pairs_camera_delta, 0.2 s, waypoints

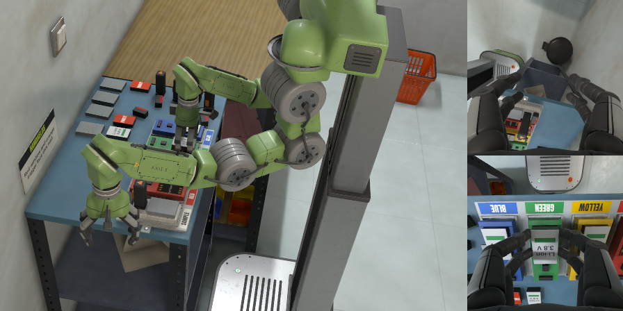R -144 -41 1776, -8 74 67, -14 66 -74, 38, tips 18 -27 146, 18 27 146, -18 27 146, -18 -27 146. L -285 185 1345, -9 74 67, -99 3 -16, 76, tips 18 46 146, 18 -46 147, -18 -46 147, -18 46 147. Base. Camera 1226, 9 -74 -67

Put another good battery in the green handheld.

R: position x=-1 y=+4 z=+4 rotation rx=+0.0 ry=+0.0 rz=+0.1 grip=-15 thumb thumb_x=+0 thumb_y=+17 thumb_z=-6 index index_x=+0 index_y=-25 index_z=-9 middle middle_x=+0 middle_y=-25 middle_z=-9 ring ring_x=+0 ring_y=+25 ring_z=-9 | L: grip=+1 index index_x=+0 index_y=-1 index_z=+0 middle middle_x=+0 middle_y=-1 middle_z=+0 ring ring_x=+0 ring_y=+0 ring_z=+0 | base forward=+0 left=+0 turn_left=+0.0
